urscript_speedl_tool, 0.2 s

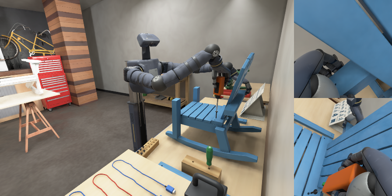R 404 214 834, 0 100 -1, 81 1 58, 36, tips 15 21 124, 21 72 125, 3 72 125, -13 71 122, -27 68 109. L 677 335 1028, 5 100 -4, -70 7 71, 44, tips 15 -17 124, 21 -77 125, 4 -76 125, -13 -74 122, -28 -86 110. Base. Camera 664, -2 30 95, 100 7 0

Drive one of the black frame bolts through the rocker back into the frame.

speedl(in_tool([0.027, -0.020, 0.034, -0.02, -0.02, 0.00]), a=5) # right
rq_move(198) # right
set_thumb([0.000, 0.000, 0.000]) # right
set_index([0.000, 0.000, 0.000]) # right
set_middle([0.000, 0.000, 0.000]) # right
set_ring([0.000, 0.000, 0.000]) # right
set_little([0.000, 0.000, 0.000]) # right
speedl(in_tool([0.000, 0.000, 0.000, 0.00, 0.00, 0.00]), a=5) # left
rq_move(179) # left
set_thumb([0.000, 0.000, 0.000]) # left
set_index([0.000, 0.000, 0.000]) # left
set_middle([0.000, 0.000, 0.000]) # left
set_ring([0.000, 0.000, 0.000]) # left
set_little([0.000, 0.000, 0.000]) # left
set_base([0.000, 0.000, 0.00])
